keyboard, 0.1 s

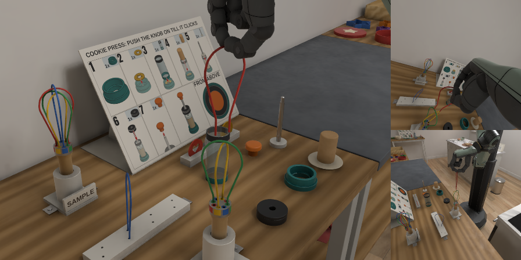R 44 181 579, -22 95 21, -40 -29 87, 0, tips 22 48 128, 25 64 131, 8 53 80, -13 50 72. Camera 567, 0 46 89, 100 0 0

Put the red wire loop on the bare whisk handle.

> f5 w1
